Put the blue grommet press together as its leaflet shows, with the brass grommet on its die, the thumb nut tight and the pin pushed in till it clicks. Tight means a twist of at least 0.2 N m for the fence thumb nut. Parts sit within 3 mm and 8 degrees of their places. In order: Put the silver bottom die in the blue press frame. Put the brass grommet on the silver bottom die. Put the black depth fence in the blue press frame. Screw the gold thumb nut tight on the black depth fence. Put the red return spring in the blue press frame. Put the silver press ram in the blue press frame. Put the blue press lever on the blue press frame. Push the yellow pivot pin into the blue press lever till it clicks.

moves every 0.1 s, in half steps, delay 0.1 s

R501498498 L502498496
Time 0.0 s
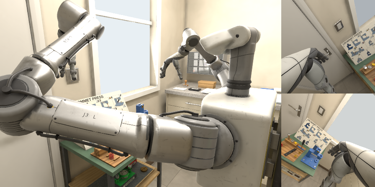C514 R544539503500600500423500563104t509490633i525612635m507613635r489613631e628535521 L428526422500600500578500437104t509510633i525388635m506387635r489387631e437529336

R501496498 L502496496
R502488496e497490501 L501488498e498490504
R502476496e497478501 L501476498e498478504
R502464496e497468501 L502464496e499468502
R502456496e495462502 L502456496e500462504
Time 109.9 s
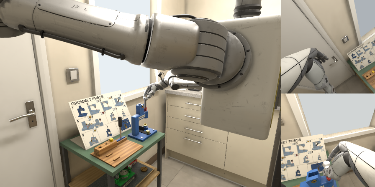C514 R508582539442576473460502592011t516532634i517570635m507549568r489546560e635552509 L428476422500600499578500437104t509510633i525388635m506387635r489387631e437479336

R502554496
R502548496
R501532498
R501514498
R501502498
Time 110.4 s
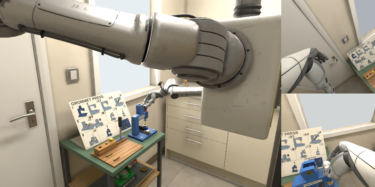C514 R508595538442576473460502592011t516532634i517570635m507549568r489546560e634560505 L428476422500600499578500437104t509510633i525388635m506387635r489387631e437479336

hold
Rt502516495i501486496
hold
hold
Rt502513496i502488497
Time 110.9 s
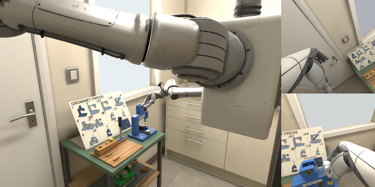C514 R508596538441576473460502592011t516532634i516570635m507549568r489546560e634560505 L428476422500600500578500437104t509510633i525388635m506387635r489387631e437479336

Rt501506499i501495499
Rt500499500i501500500
Ri500501500
hold
Rt500499500i500501500
Rt500498500i500502500
Rt500496500i500504500
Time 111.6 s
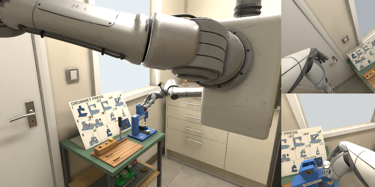C514 R508596538441576473460502592015t515530634i517573635m507549568r489546560e634560505 L428476422500600500578500437104t509510633i525388635m506387635r489387631e437479336

Ri500503500m500500501r500499501
Rt500497500m500499506r500498505
Rr500497507
Rm499500507r500498507
R504496497m499500506r500500506
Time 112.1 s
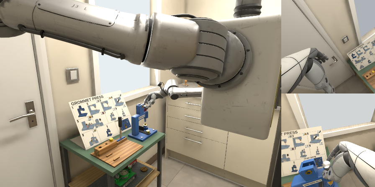C514 R508596538441576473460502592020t514525634i517576635m507547573r489543566e634560505 L428476422500600500578500437104t509510633i525388635m506387635r489387631e437479336

R511488501m500499505
R517478506
R517464501m500500502r500500501
R511450492500502500500
R494440471499508502500
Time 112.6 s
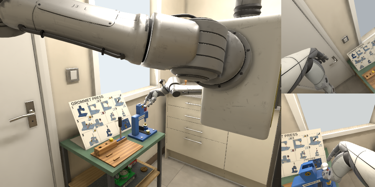C514 R511590539441576473460502592020t514525634i517576635m507547580r489544571e637557506 L428476422500600500578500437104t509510633i525388635m506387635r489387631e437479336

R475438446501514503500e471516500
R458450425501516503500
R447468415500518504500
R442490411500518504500
R442504411500518504500e412568465
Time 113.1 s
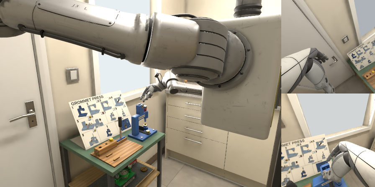C514 R502579523436574482473501596020t514525634i517576635m507547580r489544571e629563504 L427476422500600499578500437104t509510633i525388635m506387635r489387631e437479336

R442518413500518504500e411564458
R439530418500518504500
R438544429500518504500
R439558442500518504500
R444568458501516503500e438540444
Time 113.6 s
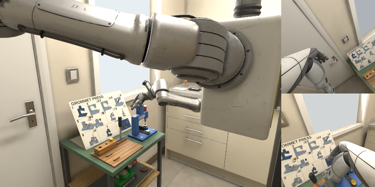C514 R485587504431572493490500600020t514525634i517576635m507547580r489544571e607581491 L427476422500600499578500437104t509510633i525388635m506387635r489387631e437479336

R450574470501514503500e450530452
R464562478499510502500e463522461
R476546484499508502500e475516468
R489524490
hold
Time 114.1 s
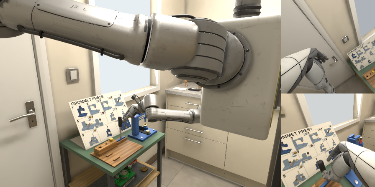C514 R474603498430571500500500600020t514525634i517576635m507547580r489544571e595589478 L427476422500600500578500437104t509510633i525388635m506387635r489387631e437479336

hold
hold
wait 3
R504500502
hold
hold
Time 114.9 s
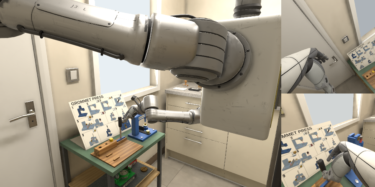C514 R474603498430571500501500600020t514525634i517576635m507547580r489544571e595589478 L427476422500600500578500437104t509510633i525388635m506387635r489387631e437479336

hold
R491506500
R482516500
R480518500
R485516499
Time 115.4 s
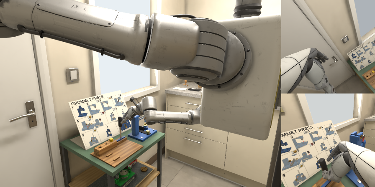C514 R472605498430571500500500600020t514525634i517576635m507547580r489544571e593590477 L427476422500600500578500437104t509510633i525388635m506387635r489387631e437479336

R489512499
R494508499
R498502499
R500500500
hold
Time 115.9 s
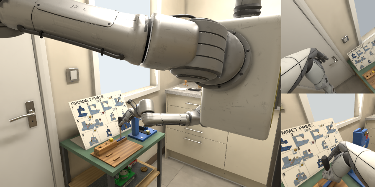C514 R469608498429571500501500600020t514525634i517576635m507547580r489544571e591590476 L427476422500600500578500437104t509510633i525388635m506387635r489387631e437479336

hold
Rt500501500i499499500
Rt501504500i500495500
Rt501508500i500492500
Rt501510500i500490500
Rt500501500i500497499
Rt500507498i501492497m500500498r500500498
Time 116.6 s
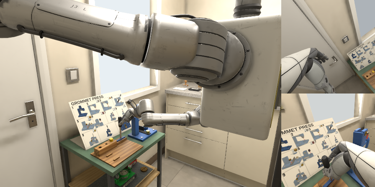C514 R469608498429571500501500600009t516533634i516568636m507547580r489544571e591590476 L427476422500600500578500437104t509510633i525388635m506387635r489387631e437479336

Rt501515495i502485495m500500496r500500497
Rt502520494i503482494r500500497
Rt501519494m500500497r500500497
R503492499t502519494i503482494m500500497r500500497
R503486499t502519494m500500497r500500497
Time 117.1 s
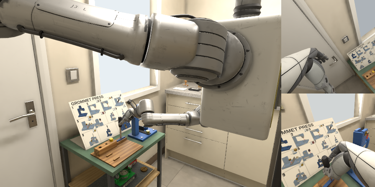C514 R469608498430571500501500600007t516534634i517566635m507547576r489544567e591590476 L427476422500600500578500437104t509510633i525388635m506387635r489387631e437479336

R503476499t502519494m500500497r500501497e495492511
R503470499t502519493m500500497r500501497
R503466499t502519493m500500497r500501497
R503470499t502519493m500500497r500501497
R503480499t501519494m500500497
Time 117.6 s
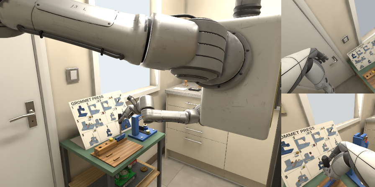C514 R469602498429571501501500600007t516534633i517566635m507547571r489545562e590589477 L427476422500600500578500437104t509510633i525388635m506387635r489387631e437479336

Rt501519494m500501498r500501499
Rt501519494m500501498
Rt501519494
R504494502t501519493
R500480513t501519493
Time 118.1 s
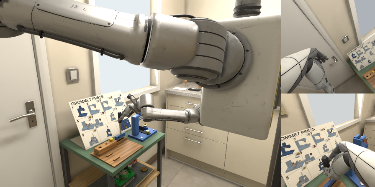C514 R469601498430571500500500600007t516534634i517566635m507548567r489546560e589588478 L427476422500600500578500437104t509510633i525388635m506387635r489387631e437479336

R499462530t501519493
R504440548t501519494e492472540
R511424561t501519494e496464551
R522416566t501519494e504462553
R534412565502502501500t501519494e509464551
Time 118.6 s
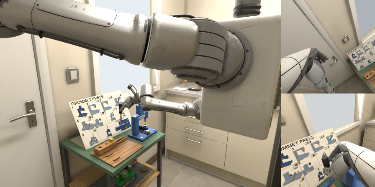C514 R470588509429571500500500600007t516534633i517566635m507548567r489546560e588583485 L427476422500600500578500437104t509510633i525388635m506387635r489387631e437479336

R543410560t501519494e515462549
R545410554t501519493e517462548
R546410553t501519493e518458546
R547412551500502500500t501519493e516458545
R552414549t501518494e522458543
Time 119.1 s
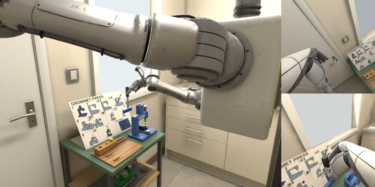C514 R480565524429570501501499600007t516534633i517567635m507548567r489546560e593574498 L427476422500600500578500437104t509510633i525388635m506387635r489387631e437479336

R562422547503502499500t501518494e533462538
R578444537503502499500t501518494e554474526
R589472522t501519494e572488512
R579500506500502500500t501519494e570504498
R555514495t501519494e552510489
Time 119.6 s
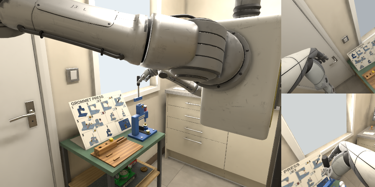C514 R499551534429571503503498600007t516534633i517566635m507548567r489546560e606566505 L427476422500600500578500437104t509510633i525388635m506387635r489387631e437479336

R527518490t501519494e527512490
R507514494t501519493
R499510497t501519493
R501504498t501519493
R504500497t501518494
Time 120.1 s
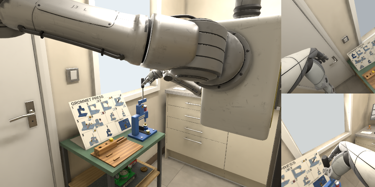C514 R504555533429571504503499600007t516535633i517567635m507548567r489546560e614568503 L427476422500600499578500437104t509510633i525388635m506387635r489387631e437479336

Rt501518494
Rt501518494
Rt501519494
Rt501519494
Rt501519494
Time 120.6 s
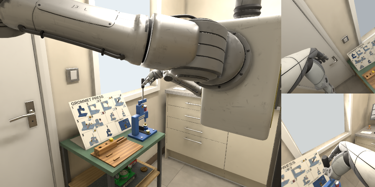C514 R504556533429571504504499600007t516534634i517566635m507548567r489546560e614569503 L427476422500600500578500437104t509510633i525388635m506387635r489387631e437479336

Rt501519493
R502496496t501519493
Rt501519493
Rt501518494
Rt500518494
Rt500518494
R502498496t500519494
R502500496502500501500t500519494
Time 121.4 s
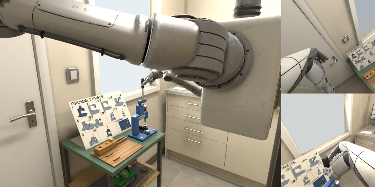C514 R504556533429571504504499600007t516534633i517566635m507548567r489546560e614569503 L427476422500600500578500437104t509510633i525388635m506387635r489387631e437479336

R502500496t500519494
R502500496503500499500t500519493
R502502496t500519493
R504504497t500519493
R504504497t500518494
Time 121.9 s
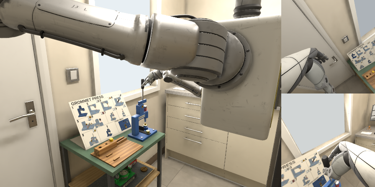C514 R504556533430571505503497600007t516535633i517567635m507548567r489546560e614569503 L427476422500600500578500437104t509510633i525388635m506387635r489387631e437479336

R501504498t500518494i503481493
Rt500518494
Rt500518494
Rt500518494
R501500498t500518494
R501492498t500518494
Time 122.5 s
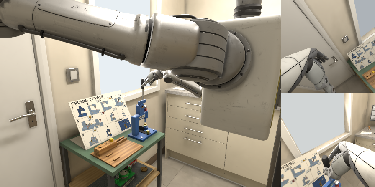C514 R504557533429571505504497600007t516535633i517567635m507548567r489546560e614569502 L427476422500600500578500437104t509510633i525388635m506387635r489387631e437479336

R501488498t500518494
Rt500519494
Rt500519494
Rt500519494
Rt500519493
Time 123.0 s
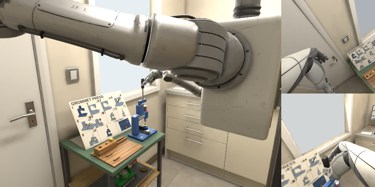C514 R504556533430571504503497600007t516534634i517566635m507548567r489546560e614569503 L427476422500600499578500437104t509510633i525388635m506387635r489387631e437479336

Rt500519493
Rt500519493
R501500498t500519494
R503504499t500518494
R503506499t500519494
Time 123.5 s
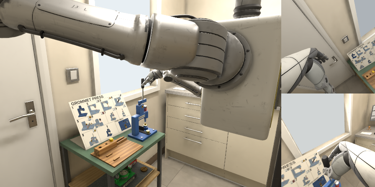C514 R504556533430571505503497600007t516534633i517566635m507548567r489546560e614569503 L427476422500600500578500437104t509510633i525388635m506387635r489387631e437479336

R503506499t500519494
Rt500519494
Rt500519493
Rt500519493
Rt500519493
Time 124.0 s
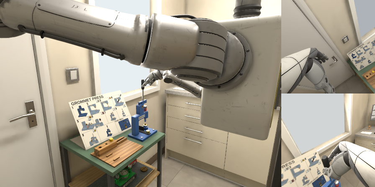C514 R504557533430571505503497600007t516534634i517566635m507548567r489546560e614570502 L427476422500600500578500437104t509510633i525388635m506387635r489387631e437479336

R502498496t500519494
R502506496t500519494
R502514496t500519494
R501518498t500519493
R501516498500502500500t500519493e503504495
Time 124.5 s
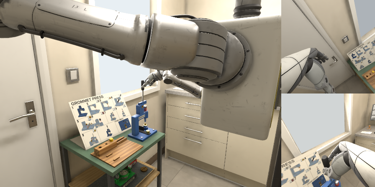C514 R504559533430571504503497600007t516534634i517566635m507548567r489546560e615571501 L427476422500600500578500437104t509510633i525388635m506387635r489387631e437479336

R502512496t500519493
R500506496t500519494
R500502496t500518494
Rt500519494
Rt500519494
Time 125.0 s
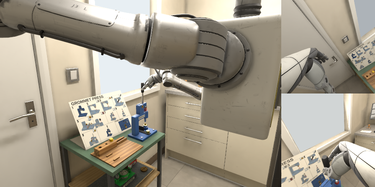C514 R504563532430571505504497600007t516534633i517566635m507548567r489546560e615572500 L427476422500600500578500437104t509510633i525388635m506387635r489387631e437479336

Rt500519494
R501498498t500514495i503486495
Rt500505499i501495499
Rt500499500i499500500
Ri499500500
Rt500499500i500500499
Ri500501500
Rt500497500i500503500
Rt499495500i500506500m500499503r500499503
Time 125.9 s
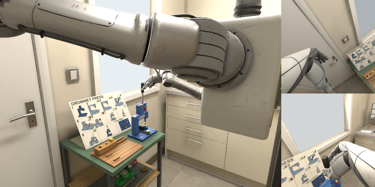C514 R504563532430571505504497600010t516532634i516569635m507548567r489546560e615572500 L427476422500600500578500437104t509510633i525388635m506387635r489387631e437479336

R504498497m500499504r500499506
Ri500503500m500498508r500499506
R503498499t500499500m500499508r500499506
Rm500500507r500499505
R504496500m500501504
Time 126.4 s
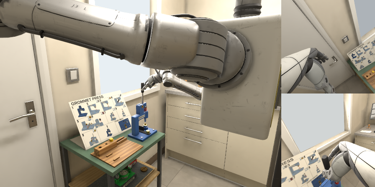C514 R504563532430571505504497600017t515527634i516575635m507546576r489544568e616572500 L427476422500600500578500437104t509510633i525388635m506387635r489387631e437479336

R514486498
R527474495
R536470490500496500500
R542476480498492499500
R540504453499484497500m500500501e550498493
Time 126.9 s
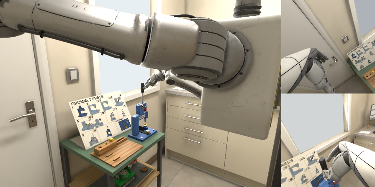C514 R508559532430571504503497600018t515527634i516575635m507547579r489544571e619570501 L427476422500600500578500437104t509510633i525388635m506387635r489387631e437479336

R530534428500478496500e554510479
R504556416500476496500e533522472
R477564418500474496500
R450568428502476496500
R434568438502478496500
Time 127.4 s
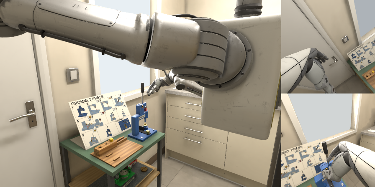C514 R512568514432573491485497599018t515527634i516575635m507547580r489544571e628574495 L428475422500600500578500437104t509510633i525388635m506387635r489387631e437479336

R425564449500478496500e448524489
R419562455499478497500e441516494
R417562461499480497500e435516492
R413562464501482498500e432516490
R415562464501482498500
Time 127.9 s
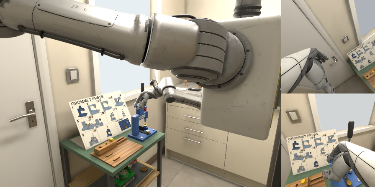C514 R492586500438576479466498594018t515527634i516575635m507547580r489544571e615581491 L427476422500600499578500437104t509510633i525388635m506387635r489387631e437479336

R418566463501482498500
R422570463499480497500
R427574463499480497500
R434580467501480498500e443504484
R444582469501480498500e449500487
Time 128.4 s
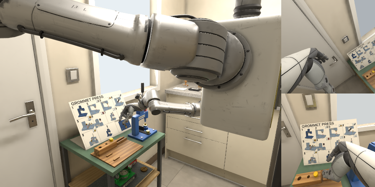C514 R470605490445578469449499586018t515527634i516575635m507547580r489544571e598584487 L427476422500600500578500437104t509510633i525388635m506387635r489387631e437479336

R458570480501484498500e460498492
R474550494501490498500
R488524501
R499506502500498500500
hold
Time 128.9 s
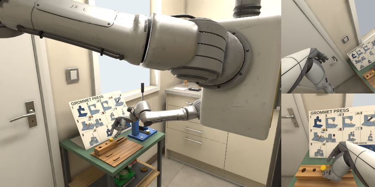C514 R460621485451579462439500579018t515527634i516575635m507547580r489544571e590584485 L427476422500600500578500437104t509510633i525388635m506387635r489387631e437479336

hold
R502498501
hold
hold
R501498503
hold
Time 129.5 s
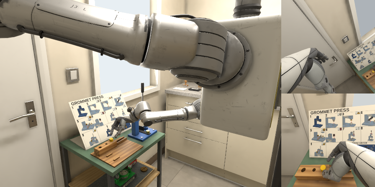C514 R460621486451579462439500579018t515527634i516575635m507547580r489544571e590584485 L427476422500600500578500437104t509510633i525388635m506387635r489387631e437479336

hold
hold
R496510494
R492520489
R491522487
R492518489
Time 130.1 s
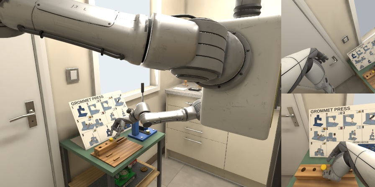C514 R459623485451579462439500579018t515527634i516575635m507547580r489544571e588584484 L427476422500600500578500437104t509510633i525388635m506387635r489387631e437479336

R493514492
R494510493
hold
hold
hold
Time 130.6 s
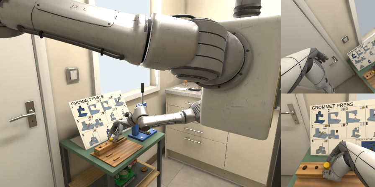C514 R457627483451579462439500579018t515527634i516575635m507547580r489544571e586586481 L427476422500600500578500437104t509510633i525388635m506387635r489387631e437479336

R503498499
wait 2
R503496499
hold
R503498499
hold
Ri500499500
Rt501504500i500496500
Rt501507500i500492500
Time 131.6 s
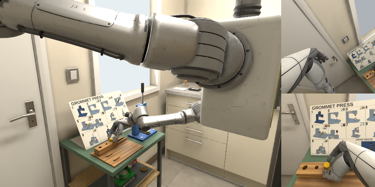C514 R457627483451579462439500579018t515527634i517575635m507547580r489544571e586586481 L427476422500600500578500437104t509510633i525388635m506387635r489387631e437479336

Rt501509500i500490500
Rt500502499i500497499
Rt500506498i501494497m500500497r500500498
Rt500508498i501493497r500500497
R503490499t500510498i501491498m500500496r500500497
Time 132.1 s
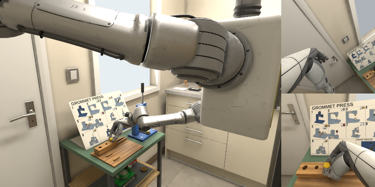C514 R457627483451579462439500579008t516533633i517567635m507547580r489544570e586586481 L427476422500600500578500437104t509510633i525388635m506387635r489387631e437479336

R503480499t500511497i501491498m500500497r500500497
R503466499t501511497i502489497m500500497r500500497
R503454499t501512497i502488497m500500497r500500497
R502452501t501513496i502487496m500500497r500501497e496484522
R503458499t501515496i502486496m500500497r500501497e494484522
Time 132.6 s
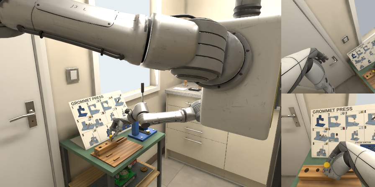C514 R457621483451579462439500579007t516534634i517567635m507547574r489544565e587585483 L427476422500600500578500437104t509510633i525388635m506387635r489387631e437479336

R503474499t501516495i502484495m500500497
R502488501t501516495m500500497r500501498
Rt501516495
Rt501516495m499501498r500501498
R503498499502500501500t501516495
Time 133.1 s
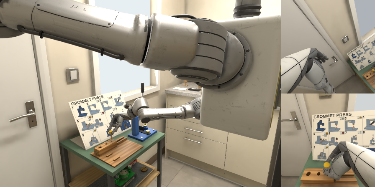C514 R457615483451579462439500579007t516534634i517567635m507547569r489546561e586583485 L427476422500600500578500437104t509510633i525388635m506387635r489387631e437479336

R511496501506496501500t501516495
R522492504513490502500t501516495
R535486510522484504500t501516495
R543484512529480505500t501516495
R548484511531478506500t501516495
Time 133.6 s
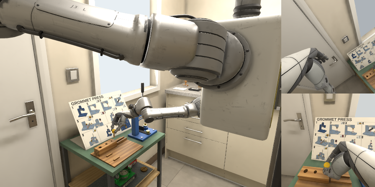C514 R462613485453582469433489573007t516534634i517567635m507548568r489546560e591582488 L427476422500600500578500437104t509510633i525388635m506387635r489387631e437479336

R549484510531478506500t501516495
R551484509531478504500t501516495
R549484508531478504500t501516495
R550484506531478504500t501516495e547470531
R552484507531478504500t501516495
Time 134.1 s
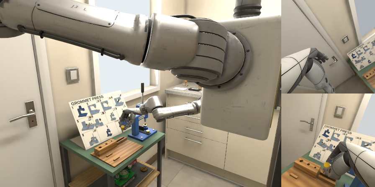C514 R475609488454588485421468552007t516534634i517567635m507548568r489546560e604577495 L427476422500600500578500437104t509510633i525388635m506387635r489387631e437479336

R552484507531476506500t501516495
R550484506529476505500t501516495
R550484506530478503500t501516495
R550484506531478504500t501516495
R551484509531478504500t501516495
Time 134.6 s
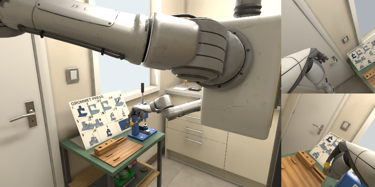C514 R488605490453588501414454523007t516534634i517567635m507548568r489546560e618570501 L427476422500600500578500437104t509510633i525388635m506387635r489387631e437479336

R550482510531478506500t501516495
R548482511531478506500t501516495
R545484512531478504500t501516495
R542484518531478504500t501516495
R542482520531478504500t501516495
